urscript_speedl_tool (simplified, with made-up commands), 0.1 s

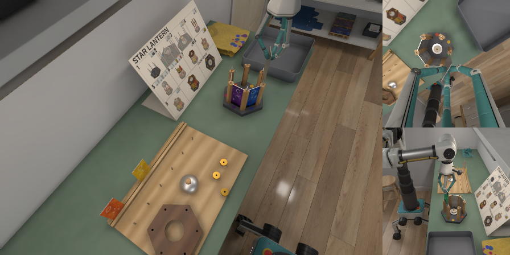R 225 475 561, -1 100 -5, 99 0 -16, 0, tips 0 -4 199, 5 4 198, -3 4 199. Base. Camera 706, -7 85 52, 100 8 0

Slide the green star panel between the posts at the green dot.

speedl(in_tool([-0.019, -0.008, 0.017, 0.01, -0.01, 0.17]), a=5)
rq_move(192)
set_thumb([0.000, 0.000, 0.000])
set_index([0.000, 0.000, 0.000])
set_middle([0.000, 0.000, 0.000])
set_base([0.000, 0.000, 0.00])
